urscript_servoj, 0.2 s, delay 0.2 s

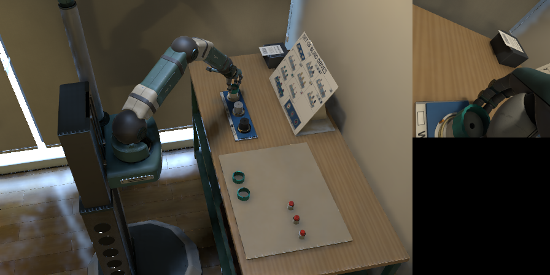R joints -44 63 74 6 0, 550 502 80, 0 0 -100, 71 70 0, 44, tips 15 16 124, 24 75 125, 7 76 125. Torso joints 677. Base. Camera 120 -1072 1434, 13 68 -72, 98 -20 -1
servoj([-0.7758, 1.0960, 1.2962, 0.1037, -0.0004])
rq_move(138)
set_thumb([0.015, 0.016, 0.124])
set_index([0.024, 0.075, 0.125])
set_middle([0.007, 0.076, 0.125])
set_torso([0.677])
set_base([0.000, 0.000, 0.0000])

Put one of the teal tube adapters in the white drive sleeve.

servoj([-0.7773, 1.1505, 1.2729, 0.0713, 0.0008])
rq_move(178)
set_thumb([0.016, 0.030, 0.122])
set_index([0.023, 0.067, 0.124])
set_middle([0.007, 0.069, 0.124])
